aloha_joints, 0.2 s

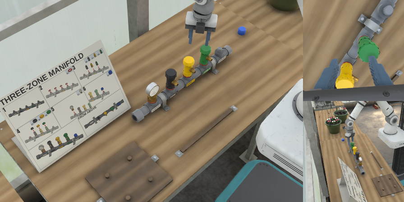R joints 0 30 111 1 39 58, 554 4 185, -1 1 -100, -85 -52 0, 52. Torso joints 590. Base. Camera -48 947 1228, 41 -46 -79, -75 -67 0
[-0.004, 0.531, 1.937, 0.015, 0.678, 1.012, 0.47, 0.590, 0.000, 0.000, 0.000]

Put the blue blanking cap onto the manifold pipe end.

[0.104, 0.555, 1.934, -0.008, 0.659, 0.775, 0.47, 0.590, 0.000, 0.000, 0.000]
